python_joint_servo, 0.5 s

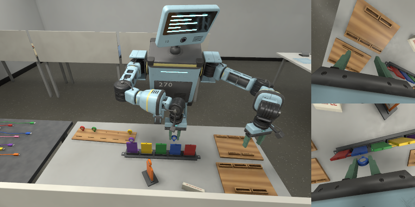R joints 108 10 -91 85 87 -88 74, 488 10 152, 0 0 -100, 2 -100 0, 31. L joints 99 55 -70 85 82 -99 45, 542 394 195, 0 0 -100, 29 -96 0, 70. Torso joints 454. Base. Camera 1160 -48 816, -83 -6 -55, -7 100 1
right.servo_j([1.882, 0.171, -1.594, 1.483, 1.518, -1.533, 1.289])
right.gripper.move(0.031)
left.servo_j([1.729, 0.961, -1.225, 1.475, 1.436, -1.733, 0.779])
left.gripper.move(0.070)
torso.move(0.454)
base.move(0.000, 0.000, 0.000)

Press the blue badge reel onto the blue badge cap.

right.servo_j([1.880, 0.131, -1.616, 1.431, 1.519, -1.506, 1.277])
right.gripper.move(0.022)
